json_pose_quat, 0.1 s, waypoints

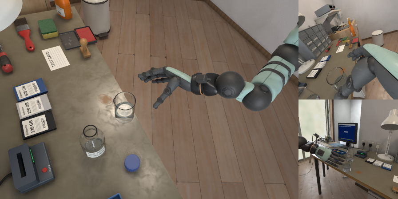R 504 -104 136, 83 -10 -54, -12 -99 0, 96, tips 15 -12 123, 26 105 124, 5 106 125, -16 106 122, -40 102 103. Camera 748 211 653, -36 -45 -82, -87 48 12
{"arm": {"position": [0.504, -0.104, 0.136], "rotation": [0.029, 0.877, -0.051, 0.477], "gripper": 0.096, "thumb": [0.015, -0.012, 0.123], "index": [0.026, 0.105, 0.124], "middle": [0.005, 0.106, 0.125], "ring": [-0.016, 0.106, 0.122], "little": [-0.040, 0.102, 0.103]}}

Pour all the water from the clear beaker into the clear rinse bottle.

{"arm": {"position": [0.508, -0.106, 0.132], "rotation": [0.028, 0.878, -0.050, 0.476], "thumb": [0.015, -0.009, 0.124], "index": [0.026, 0.102, 0.125], "middle": [0.005, 0.102, 0.125], "ring": [-0.016, 0.102, 0.122], "little": [-0.039, 0.099, 0.104]}}
